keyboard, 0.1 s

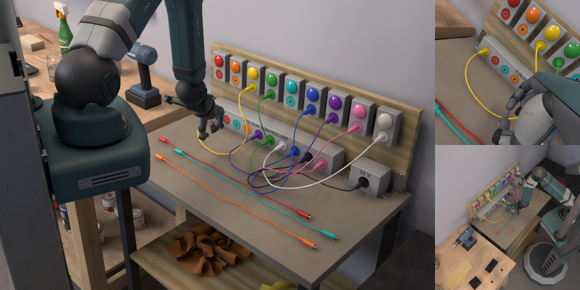R -25 705 1246, -6 99 9, 59 -4 81, 7, tips 18 31 106, 18 63 108, 6 43 74. Base. Camera 1656, 0 51 86, 100 1 0

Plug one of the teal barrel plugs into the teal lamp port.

> a20 f10 w9 i3 e3 j4
